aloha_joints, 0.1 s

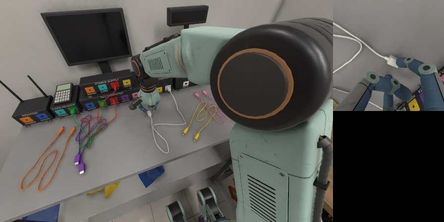R joints -13 11 93 -6 56 15, 513 104 37, 11 0 -99, 99 1 11, 36, tips 0 28 102, 21 13 147, -22 12 147. Torso joints 48. Base. Head -21 47. Camera 90 182 490, 64 -24 -73, -35 -94 0
[-0.232, 0.194, 1.622, -0.097, 0.982, 0.258, 0.25, 0.000, 0.028, 0.102, 0.021, 0.013, 0.147, -0.022, 0.012, 0.147, 0.048, 0.000, 0.000, 0.000, -0.360, 0.820]

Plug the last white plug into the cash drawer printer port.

[-0.238, 0.195, 1.634, -0.100, 0.969, 0.257, 0.25, 0.000, 0.027, 0.103, 0.021, 0.013, 0.147, -0.021, 0.012, 0.146, 0.048, 0.000, 0.000, 0.000, -0.360, 0.820]
